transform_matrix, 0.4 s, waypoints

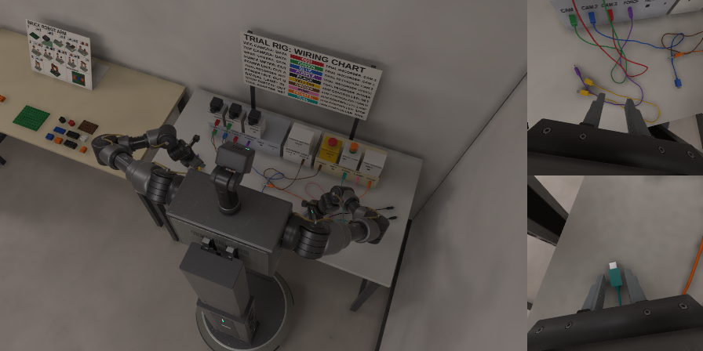R 367 -181 20, -24 44 -86, 88 47 0, 33. L 392 342 208, 34 -16 -93, -42 -91 0, 36. Base. Camera -403 -300 1874, 44 18 -88, 36 -93 -1
right matrix: -0.404 0.883 -0.238 0.367 0.763 0.469 0.444 -0.181 0.504 -0.002 -0.864 0.020; gripper: 0.033
left matrix: 0.841 -0.423 0.339 0.392 -0.392 -0.906 -0.159 0.342 0.374 0.000 -0.928 0.208; gripper: 0.036
base: 0.000 0.000 0.000

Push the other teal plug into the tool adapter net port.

right matrix: -0.404 0.883 -0.238 0.367 0.764 0.469 0.444 -0.181 0.504 -0.002 -0.864 0.019; gripper: 0.000
left matrix: 0.841 -0.423 0.338 0.392 -0.392 -0.906 -0.159 0.342 0.374 0.001 -0.928 0.208
